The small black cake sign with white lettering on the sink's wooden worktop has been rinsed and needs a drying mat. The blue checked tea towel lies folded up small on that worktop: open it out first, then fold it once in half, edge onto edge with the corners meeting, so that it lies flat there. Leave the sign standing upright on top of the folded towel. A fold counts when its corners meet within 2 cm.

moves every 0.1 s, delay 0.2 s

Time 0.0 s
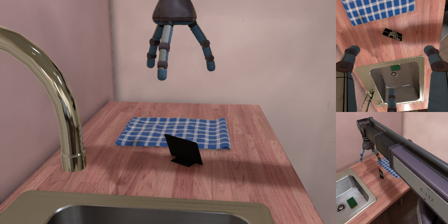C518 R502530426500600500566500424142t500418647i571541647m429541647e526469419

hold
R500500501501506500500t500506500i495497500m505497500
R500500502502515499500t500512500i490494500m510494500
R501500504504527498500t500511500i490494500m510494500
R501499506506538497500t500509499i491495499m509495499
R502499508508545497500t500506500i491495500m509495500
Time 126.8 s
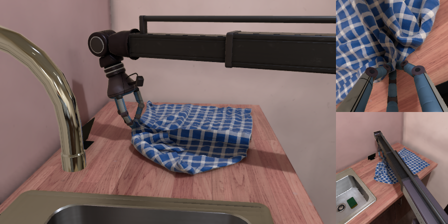C518 R474583482532594490409528469004t500496648i511508647m490508648e476524477

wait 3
Rt500508495i492493494m510492493
Rt500494499i502499498m500498497
Rt500482499i514506499m486506499
Rt500472500i519509500m481510499
Rt500475500m481511501
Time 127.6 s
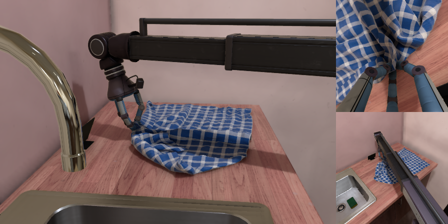C518 R474583482532594490409528469010t500490647i513508646m488507646e476525477

Rm489506500
Rt500495499
Rt500499500
hold
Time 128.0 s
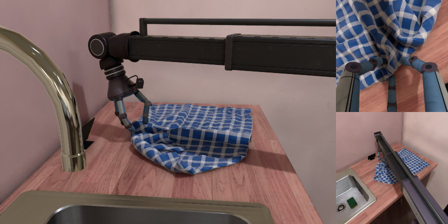C518 R474583482532594490409528469052t500466647i530517646m470517646e476525477

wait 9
R500498500
R500492500e499492500
R500483500e499483500
R500474500e498476501
R500467500e496472501
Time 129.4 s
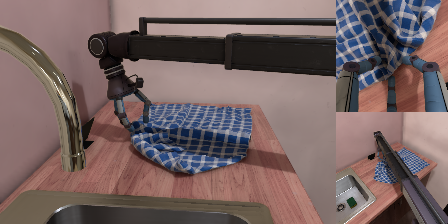C518 R474581482532594490409528469052t500466647i530517646m470517646e476523477

R500464500e495472501
R500465500e497472501
R500469500e500472500
R500476500e503475499
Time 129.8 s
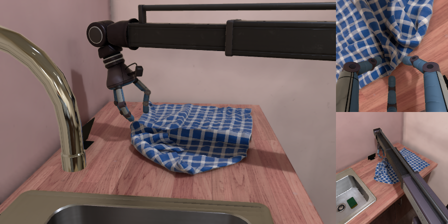C518 R474572482534594489410529469052t500466647i530517646m470517646e475513477

R500485500
hold
hold
hold
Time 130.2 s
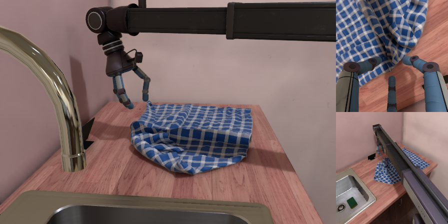C518 R474564482532594490409528469052t500466647i530517646m470517646e476506477

R511502490503506502500t500504500i497498500m503498500
R524505478506512505500t500505500i496498500m504498500
R541507463509521510500t500505500i496498500m504498500
R553508454511527513500t500503499i497498499m503499499
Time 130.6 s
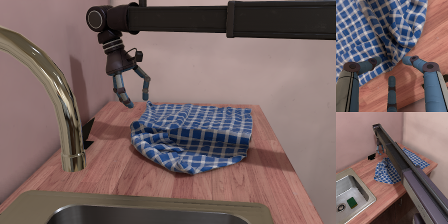C518 R475565480531595490408527472049t500468647i529516646m471516646e480506474

R560507448511531516500t500509497i489494496m511494496
R561505447510532516500t500502500i498499500m502499500
R553503453508528515500t500506498i493496498m507496498
R542501463505523512500t500496501i504502502m496502502
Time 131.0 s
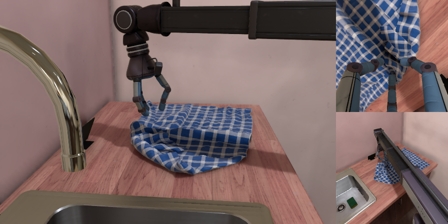C518 R494568462511599496401512510031t500476645i520512644m479512644e510506454

R525501477503514507500t500496501
R512501489
R503500497500502501500
hold
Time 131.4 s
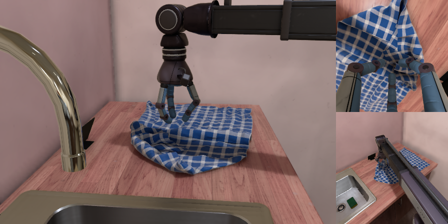C518 R505568453501600500405500531039t500472646i523513646m476514646e528506442

hold
R500500500
R500500502500501500500t500501500i498499500m501499500
R500500505500504500500t500505499i493496498m507496498
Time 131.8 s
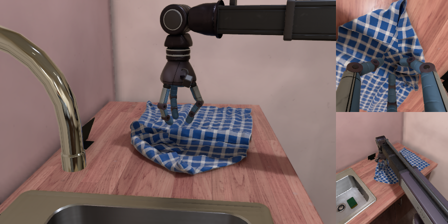C518 R505568453500600500405500531040t500472646i524514646m476514646e528506443

R500500508500507500500t500502500i498499500m502499500
R500500509500508500500t500506499i493496498m507496498
R500500508500507500500t500498501i503502501m497502501
hold
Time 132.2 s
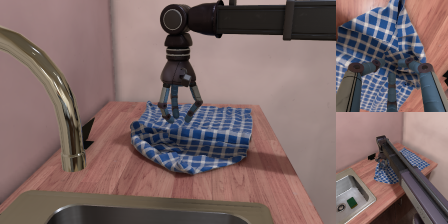C518 R505568455500600500407500537031t500475646i520512646m480512646e528506444

hold
Rt500499500
hold
hold
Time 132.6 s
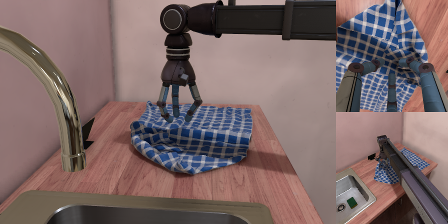C518 R505568456500600500408500540037t500473647i523513646m477513646e528506446

R500502500
R500508500e500508501
R500517500e500517501
R500527500e500524501
R500534500e500528501
R500535500e500528501
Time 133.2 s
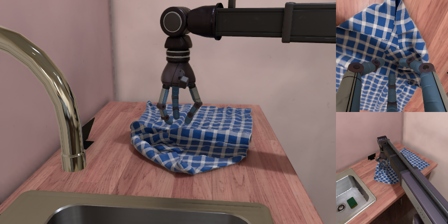C518 R505571456500600500408500540037t500473647i523513646m477513646e528511446

R500535500e500528501
R500535500e500528501
R500532500e500528501
R500526500e500526501
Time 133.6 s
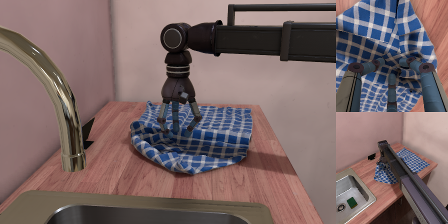C518 R505581456500600500408500540037t500473647i523513646m477513646e528521446

hold
hold
hold
hold
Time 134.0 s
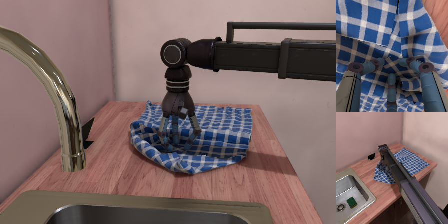C518 R505589456500600500408500540037t500473647i523513646m477513646e528527446

Ri501500501
Rt500505500i497498501m504498500
hold
Rt500505500i496498500
Rt500505500i496498500m504498500
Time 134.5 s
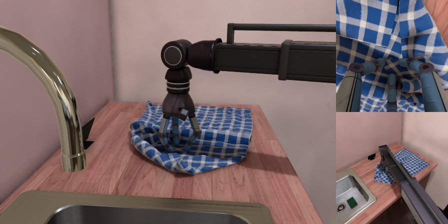C518 R505589456500600500408500540032t500477647i521512646m479512646e528527446

Rt500505500i496498500m504498500
Rt500505500i496498500m504498500
Rt500505500i496498500m504497500
Rt500505500i496498500m504497500
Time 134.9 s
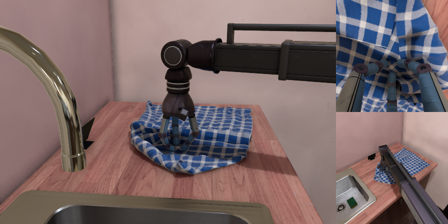C518 R505589456500600500408500540023t500482647i518511646m483510646e528527446

Rt500505500i497498500m504497500
Rt500505500i496497500m505498500
Rt500506500i501500500m505497500
Rt500506500i501500500m505497500
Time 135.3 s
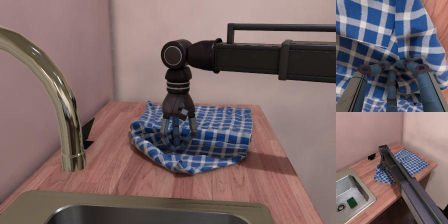C518 R505589456500600500408500540015t500488647i516510646m486508647e528527446

Rt500506499m506497499
R500501500t500507499m502499499
Rt500504498i496497499m506496497
Rt500507496i491495496m510493494
Rt500508495i489493495m513491493
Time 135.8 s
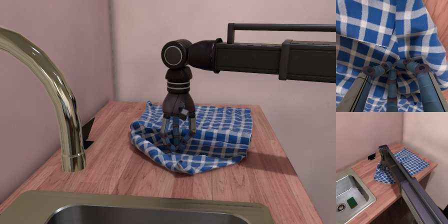C518 R506589456500600500408500540011t500493647i517510646m488508648e528527446

hold
hold
Ri498499499
hold
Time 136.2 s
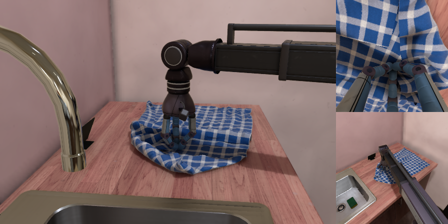C518 R505589456500600500409500540002t500494646i507504642m490508647e528528446

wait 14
R500499500
R500494500e500494501
R499486500e500486501
R499477500e499478501
R500474499e499474500
